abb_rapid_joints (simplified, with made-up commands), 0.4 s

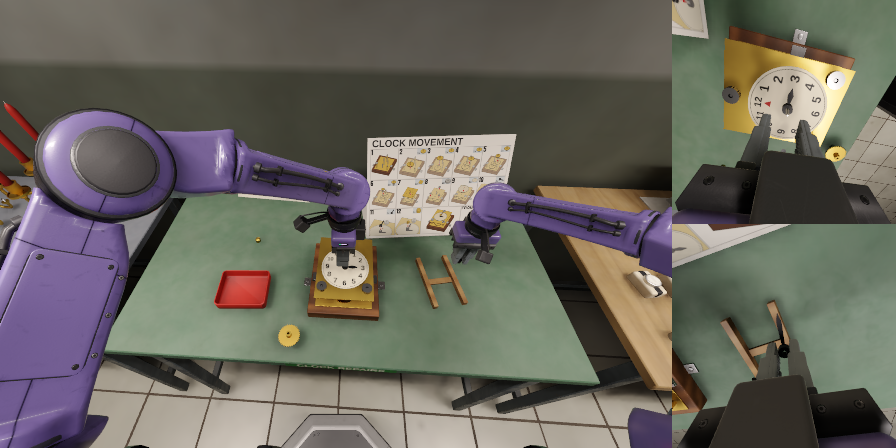R joints 108 53 48 91 -58 -73 55, 528 -329 79, 0 1 -100, -4 -100 -1, 15. L joints 122 -4 42 85 -26 -62 -17, 496 -16 142, 0 0 -100, -100 2 0, 34. Torso joints 805. Base. Head 0 50. Camera 126 -1 697, 64 0 -77, 0 -100 0
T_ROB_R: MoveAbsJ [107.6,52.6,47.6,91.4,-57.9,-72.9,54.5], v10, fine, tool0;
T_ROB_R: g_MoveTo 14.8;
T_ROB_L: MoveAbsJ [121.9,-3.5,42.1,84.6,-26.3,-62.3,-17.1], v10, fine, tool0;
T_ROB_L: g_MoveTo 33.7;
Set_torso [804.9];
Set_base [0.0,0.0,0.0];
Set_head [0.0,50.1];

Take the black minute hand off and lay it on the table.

T_ROB_R: MoveAbsJ [100.7,56.4,48.6,79.0,-56.9,-70.4,39.1], v300, fine, tool0;
T_ROB_R: g_MoveTo 0.0;
T_ROB_L: MoveAbsJ [117.2,-5.9,41.0,82.8,-29.6,-59.0,-19.6], v100, fine, tool0;
Set_base [-0.1,0.0,0.0];
